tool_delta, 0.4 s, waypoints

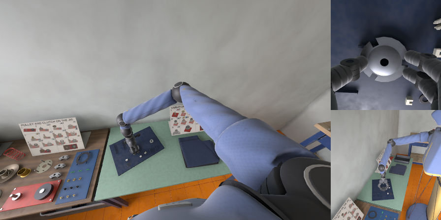R -276 915 469, 1 100 0, 54 -1 -84, 58, tips 0 -41 176, 15 39 178, -15 40 178. Base. Camera 1734, 0 69 72, 100 0 0

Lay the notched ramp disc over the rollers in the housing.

R500500480500500500485t500508499i500493499m500493499 B500500500
